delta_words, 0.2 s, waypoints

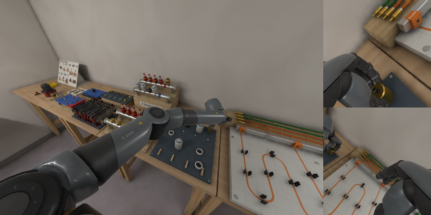R 469 173 101, 0 100 -1, 38 1 93, 96, tips 17 -13 122, 29 106 123, 6 107 125, -18 107 121. L 331 522 511, -7 99 -8, -60 -10 -79, 24, tips 17 -26 123, 25 -68 124, 6 -66 125, -13 -40 63. Base. Head 22 36. Camera 576, 0 58 81, 100 0 0

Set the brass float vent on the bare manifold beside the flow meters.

R right 0 L left 3 up 24 tipaway 0 close 15t501489498i500506499m500508497r500500498 B500500500
